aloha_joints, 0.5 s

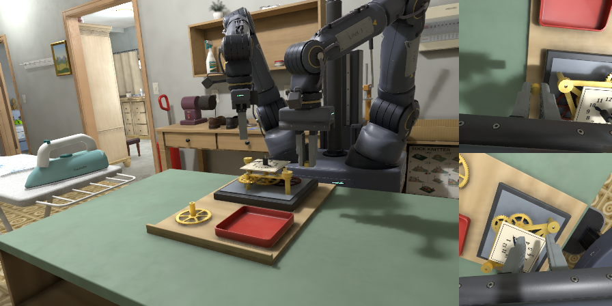R joints -25 18 -4 99 -19 71 89, 419 -132 166, 0 0 -100, -87 -49 0, 28. L joints -21 35 3 86 -21 68 33, 485 67 120, 0 -1 -100, -1 -100 1, 13. Torso joints 484. Base. Camera 1162 298 311, -82 -53 -22, -53 85 -8
[-0.375, 0.613, 0.049, 1.506, -0.367, 1.192, 0.575, 0.12, -0.434, 0.321, -0.075, 1.724, -0.323, 1.243, 1.551, 0.26, 0.484, 0.000, 0.000, 0.000]

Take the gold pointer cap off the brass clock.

[-0.179, 0.688, -0.005, 1.535, -0.399, 1.017, 0.396, 0.00, -0.515, 0.488, -0.046, 1.670, -0.315, 1.164, 1.686, 0.26, 0.484, 0.000, 0.000, 0.000]
